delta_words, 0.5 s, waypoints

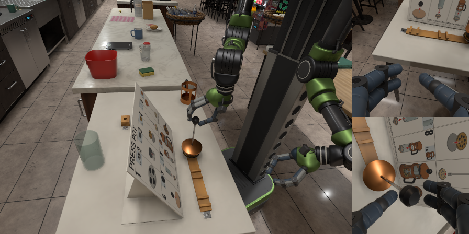R 98 448 562, -57 82 -3, -82 -57 -2, 37, tips 0 -27 146, 12 26 147, -12 26 147. L 361 550 399, -79 57 -21, -26 0 97, 24, tips 0 21 146, 12 -20 147, -12 -20 146. Base. Camera 642, 3 62 79, 100 -5 0

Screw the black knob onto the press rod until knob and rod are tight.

R left 2 away 4 ccw 74 close 1t500500500i500501500m500500500 L right 0 open 1t500500500i500500500m500500500 B500500500
